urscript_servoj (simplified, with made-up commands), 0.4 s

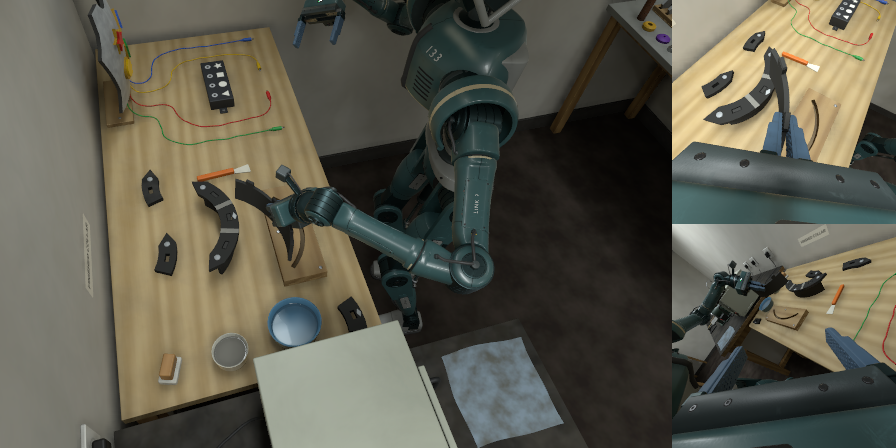R joints 6 46 13 126 -73 78 -12, 376 -196 279, 25 89 -39, 80 -41 -43, 110. L joints 12 71 -11 114 -89 56 -34, 469 295 189, 49 -52 -69, -80 -59 -13, 8. Torso joints 476. Base. Camera 412 1007 1139, -7 -57 -82, -100 3 6
right: servoj([0.1081, 0.8060, 0.2220, 2.1917, -1.2723, 1.3614, -0.2109])
right: rq_move(0)
left: servoj([0.2159, 1.2311, -0.1971, 1.9881, -1.5612, 0.9787, -0.5963])
left: rq_move(237)
set_torso([0.476])
set_base([0.000, 0.000, 0.0000])

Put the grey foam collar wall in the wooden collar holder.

right: servoj([0.1079, 0.8063, 0.2222, 2.1925, -1.2725, 1.3611, -0.2103])
left: servoj([0.1107, 1.1910, -0.2185, 2.0181, -1.4512, 0.9978, -0.9353])
left: rq_move(238)
